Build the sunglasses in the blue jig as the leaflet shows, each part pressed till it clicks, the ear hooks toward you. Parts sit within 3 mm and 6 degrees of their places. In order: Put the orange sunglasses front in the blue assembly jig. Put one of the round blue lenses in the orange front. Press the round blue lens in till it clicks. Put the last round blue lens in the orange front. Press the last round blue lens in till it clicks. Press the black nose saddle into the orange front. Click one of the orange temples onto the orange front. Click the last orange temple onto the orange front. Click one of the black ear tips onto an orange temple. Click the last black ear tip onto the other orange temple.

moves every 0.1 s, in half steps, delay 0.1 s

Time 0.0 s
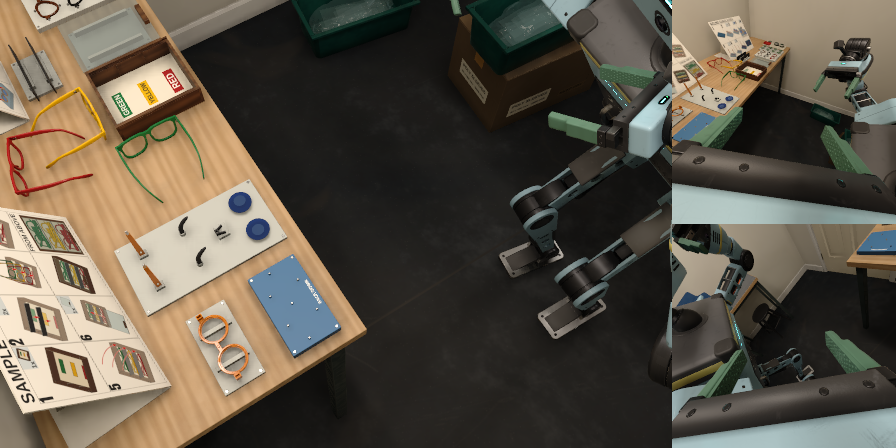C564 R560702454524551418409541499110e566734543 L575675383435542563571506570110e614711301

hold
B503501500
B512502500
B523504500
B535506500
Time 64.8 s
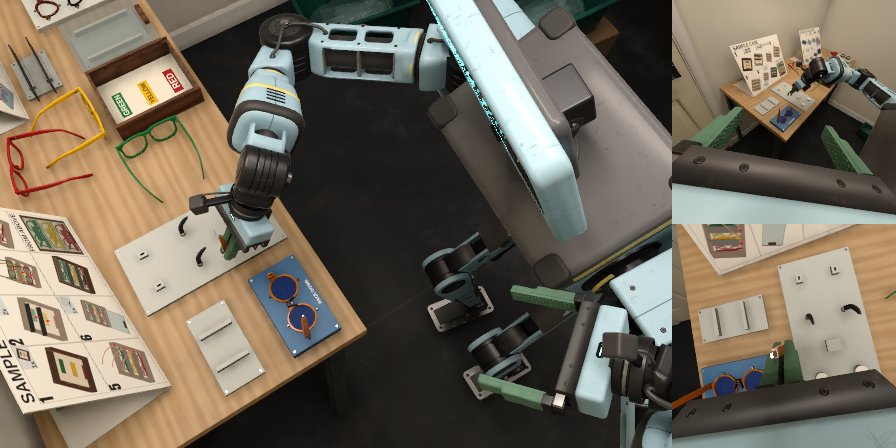C564 R449757360462590477447499585004e471724448 L541682302417542537544506590110e590722237

R557524488
R543530490
R527530493
R512524498
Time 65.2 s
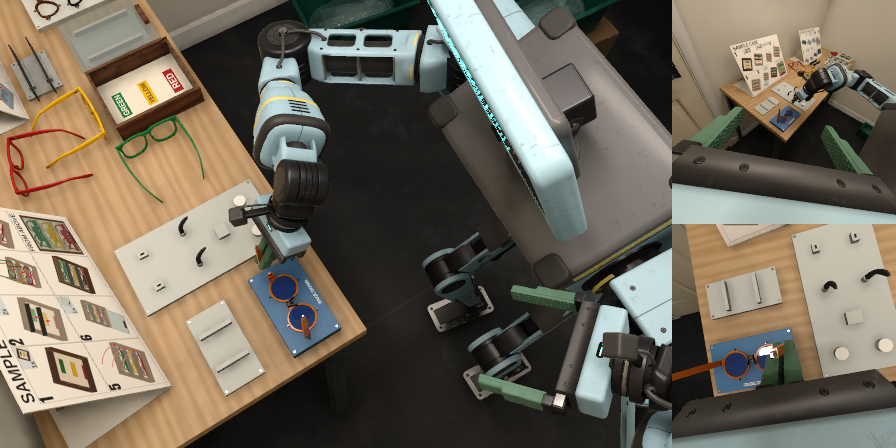C564 R460763358462590478447499585004e471726445 L541682302417542537544506590110e590722237

hold
R500504500
hold
hold
hold
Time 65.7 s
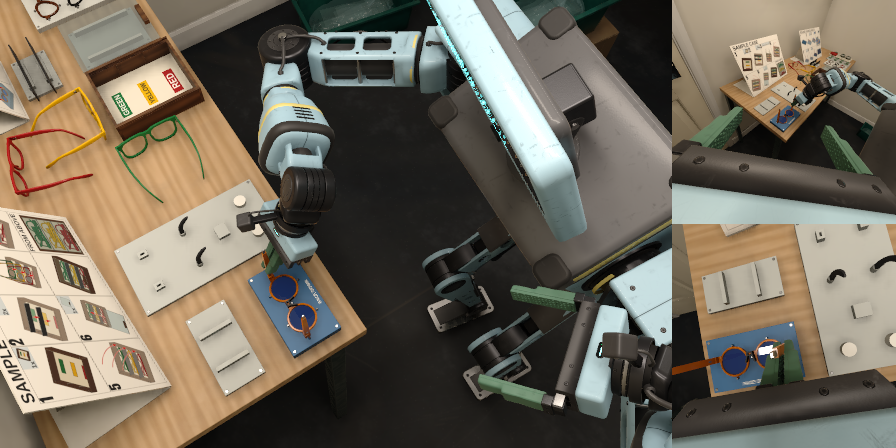C564 R461765357462590478447499585004e471727445 L541682302417542537544506590110e590722237

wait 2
R498504501501500502500
R498508501
R498510501
R500508500
R500506500
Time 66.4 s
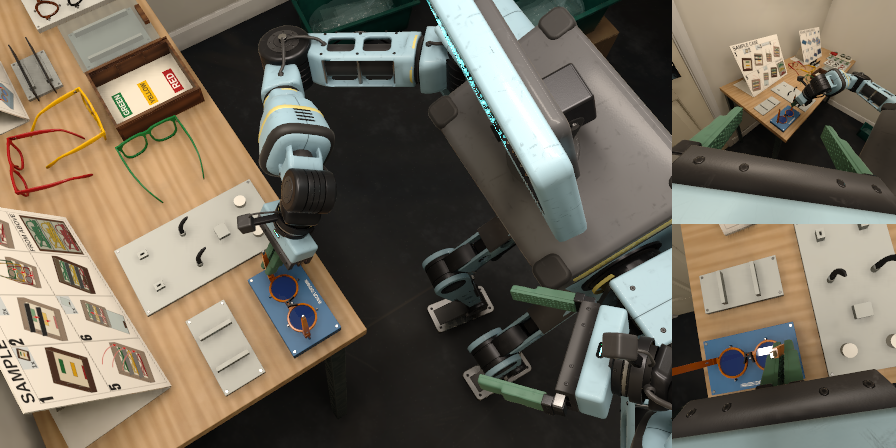C564 R461767358462590478447498585004e471728445 L541682302417542537544506590110e590722237

R500508500
R500510500
R500510500
hold
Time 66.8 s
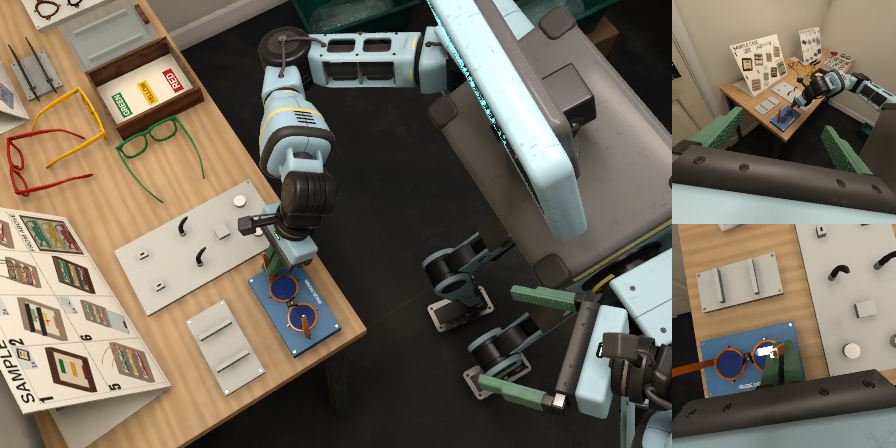C564 R461768357462590478447498585004e471729445 L541682302417542537544506590110e590722237

hold
hold
R498508501
R498514501
R497518499
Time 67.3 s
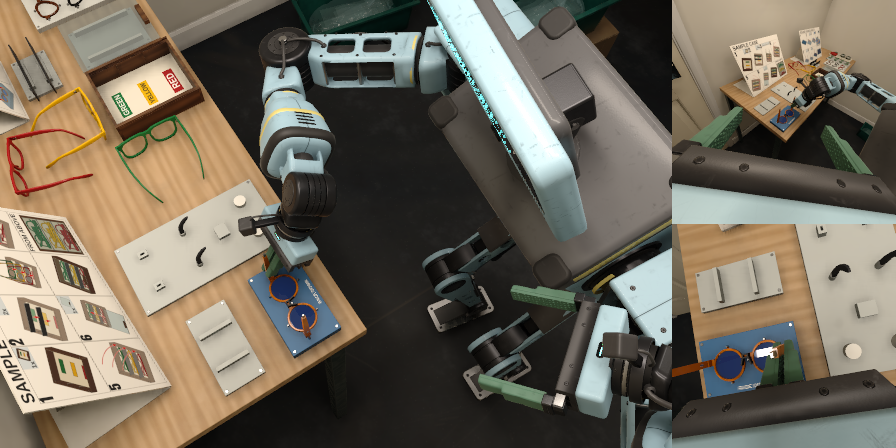C564 R461769357461589478447498585004e472729446 L541682302417542537544506590110e590722237

R496522499
R496524499
R497520499
R497516499
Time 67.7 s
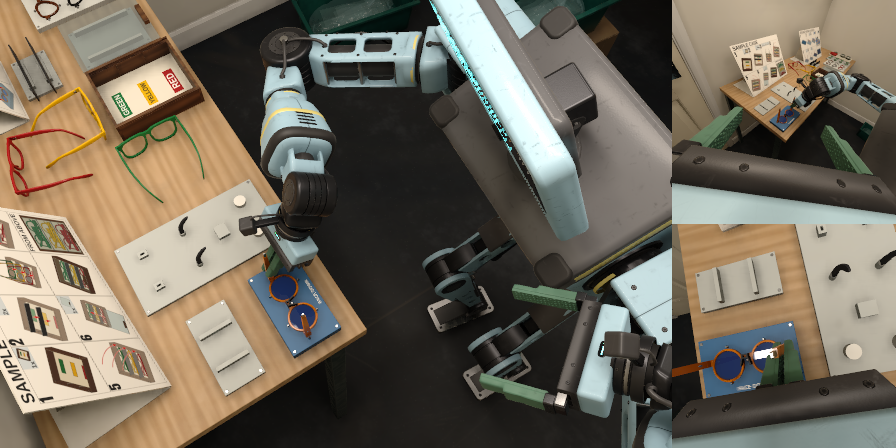C564 R461769358461589477447498585004e472729446 L541682302417542537544506590110e590722237

R498508501
R500506500
R500502500
hold
